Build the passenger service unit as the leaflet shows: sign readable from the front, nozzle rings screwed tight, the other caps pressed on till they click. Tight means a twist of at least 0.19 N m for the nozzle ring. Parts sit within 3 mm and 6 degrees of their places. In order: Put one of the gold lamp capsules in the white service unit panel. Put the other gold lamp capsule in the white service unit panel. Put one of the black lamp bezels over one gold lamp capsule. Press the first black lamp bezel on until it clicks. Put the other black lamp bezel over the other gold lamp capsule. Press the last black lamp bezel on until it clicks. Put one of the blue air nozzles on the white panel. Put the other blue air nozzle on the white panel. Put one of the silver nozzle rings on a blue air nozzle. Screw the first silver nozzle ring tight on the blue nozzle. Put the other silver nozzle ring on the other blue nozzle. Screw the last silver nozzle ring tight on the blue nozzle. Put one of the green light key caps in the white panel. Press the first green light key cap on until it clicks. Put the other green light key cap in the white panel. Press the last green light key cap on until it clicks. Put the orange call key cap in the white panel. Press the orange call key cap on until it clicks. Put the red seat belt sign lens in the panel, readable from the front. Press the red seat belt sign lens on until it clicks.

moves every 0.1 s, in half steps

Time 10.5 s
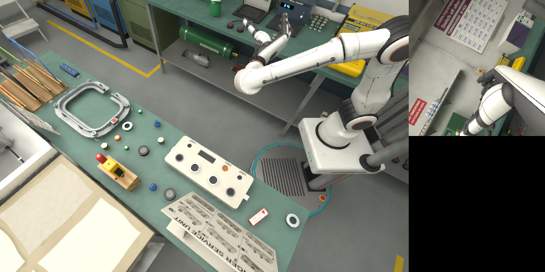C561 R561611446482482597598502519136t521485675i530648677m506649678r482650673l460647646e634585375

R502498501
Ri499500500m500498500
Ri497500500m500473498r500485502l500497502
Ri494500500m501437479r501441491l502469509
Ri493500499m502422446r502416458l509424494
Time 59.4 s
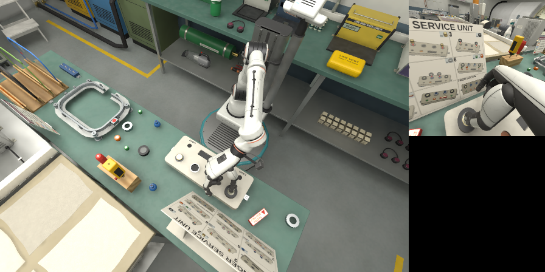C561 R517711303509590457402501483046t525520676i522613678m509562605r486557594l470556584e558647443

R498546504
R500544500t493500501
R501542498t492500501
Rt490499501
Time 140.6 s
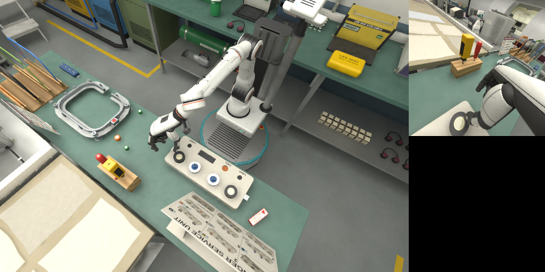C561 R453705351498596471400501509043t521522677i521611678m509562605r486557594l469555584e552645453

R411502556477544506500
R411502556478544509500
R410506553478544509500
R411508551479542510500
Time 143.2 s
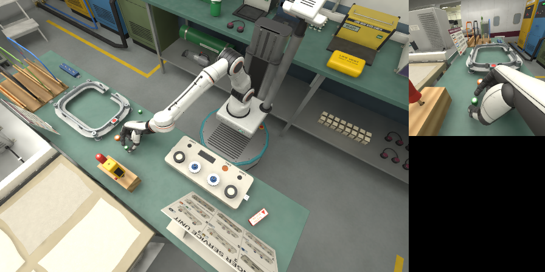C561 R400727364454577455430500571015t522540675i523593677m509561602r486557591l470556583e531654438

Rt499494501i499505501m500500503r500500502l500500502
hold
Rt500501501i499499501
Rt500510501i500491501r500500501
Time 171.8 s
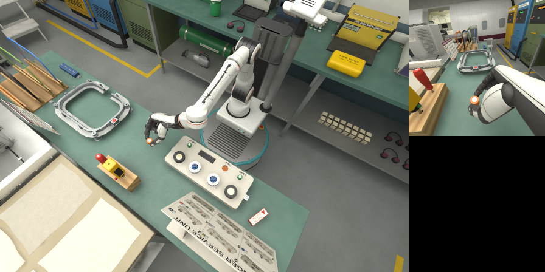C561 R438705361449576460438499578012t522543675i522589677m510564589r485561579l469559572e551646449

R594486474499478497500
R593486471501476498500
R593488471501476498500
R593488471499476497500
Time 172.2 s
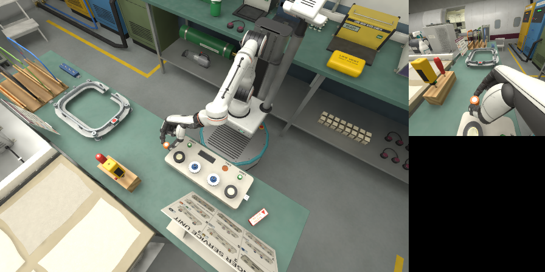C561 R457703355455576453427499568012t522543675i522589677m510564589r485561579l469559572e559644459

R593486471499476497500
R593486471499476497500
R593486471501476498500
R593486471501476498500
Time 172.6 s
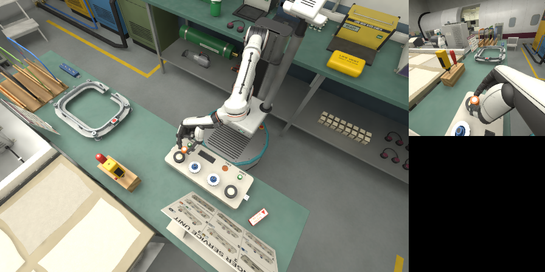C561 R481700348466577446415499553012t522543675i522589677m510564589r485561579l469559572e562644467

R591486470499476497500
R591486470499476497500
R593490471499478497500
R594498469499478497500
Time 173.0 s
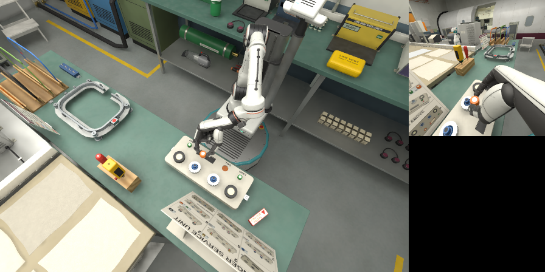C561 R502697341475577441407499538012t522543675i522589677m510564589r485561579l469559572e562644472

R591506470498480499500
R587524470501480498500
R576542474501480498500
R552556482499482497500
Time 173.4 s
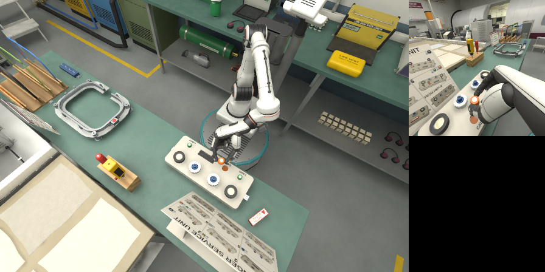C561 R521703335484577438403499525012t522543675i522589677m510564589r485561579l469559572e561644472

R530558490499488497500
R513546496499492497500
R503530499
R499512502
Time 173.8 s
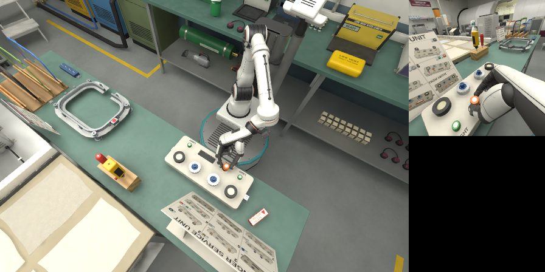C561 R526713333488577437402500518012t522543675i522589677m510564589r485561579l469559572e561644472

hold
hold
R497500501
hold
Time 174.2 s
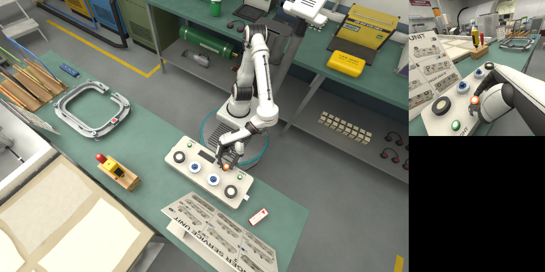C561 R525713333488577437402500518012t522543675i522589677m510564589r485561579l469559572e561644472

hold
R499502502
R496504503
R496508503
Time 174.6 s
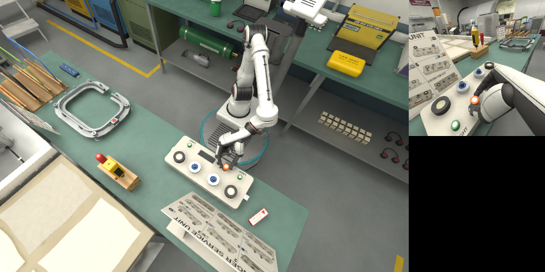C561 R525714333488577437402500518012t522543675i522589677m510564589r485561579l469559572e561644472

R499510502
R499508502
hold
R499500502
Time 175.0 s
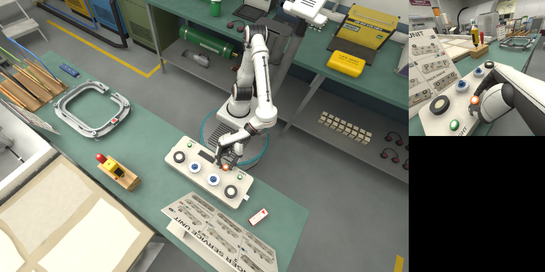C561 R525716333488577437402500518012t522543675i522589677m510564589r485561579l469559572e561644471

hold
hold
Rt500506499i501494498
Rt500501500i500498500
Rt500499500i500501500
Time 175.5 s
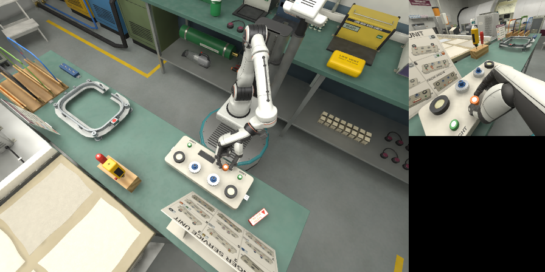C561 R525716333489577437402500518013t522543676i522589677m510564589r485561579l469559572e561644471

Rt500498500i500501500
Rt500498500i500502500
Rt500497500i500502500
Rt500493500i500508500m500500503r500499502l500499502
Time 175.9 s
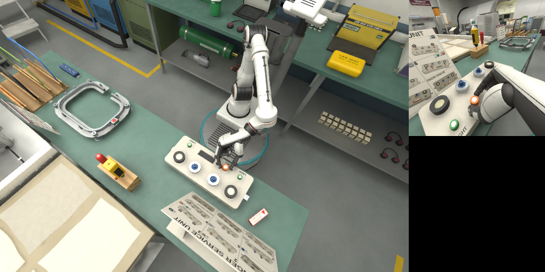C561 R525716333488577437402500518016t522540676i522592677m510564589r485561579l469559572e561644471

Rt499490500i500510500m499501506r501495505l501496504
Rt499490501i500511501m499499508r500499507l500499506
Rt498492501i499508501m499500508r500499505l501499504
R500498500t498496501i499506500m500498511r500500510l501499509
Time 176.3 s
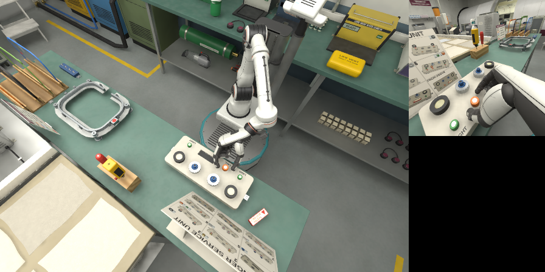C561 R525715333488577437402500518031t522531676i522603678m509563597r486559586l469557578e561644471

R500490500502500501500t500503500i500498499m500499508
R497482501504500500500t500510499i501491499m500499502r500499503l501500503
R496476500509500500500t501515498i501486498m500500495r500500496l501501496
R494476499513500497500t500499501i500502501m500500499r500500499l501500499
